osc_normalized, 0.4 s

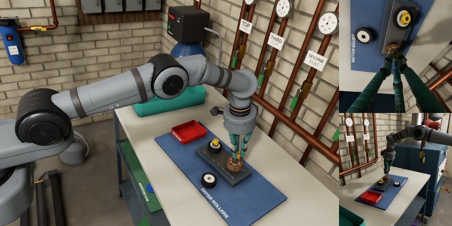R 795 1 971, 22 0 -98, 27 96 6, 15. Base. Camera 280 -504 1602, 34 74 -58, 92 -38 7

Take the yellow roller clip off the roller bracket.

[-0.002, 0.001, 0.030, 0.000, 0.000, 0.000, 1.00, 0.000, 0.000, 0.000]
